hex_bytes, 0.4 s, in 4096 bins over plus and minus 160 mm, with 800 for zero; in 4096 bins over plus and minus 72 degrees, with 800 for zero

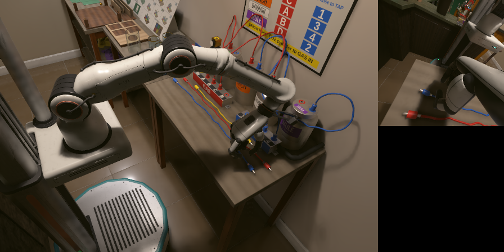R 248 808 609, 9 98 -17, -95 3 -30, 13, tips 24 42 155, 24 91 157, 9 62 105, -14 57 94, -30 56 85. Base. Camera 866, 2 72 69, 100 -2 0

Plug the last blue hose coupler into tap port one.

7C77619297E68CA78CE79800800800800800800800800800800800800800800800800800800
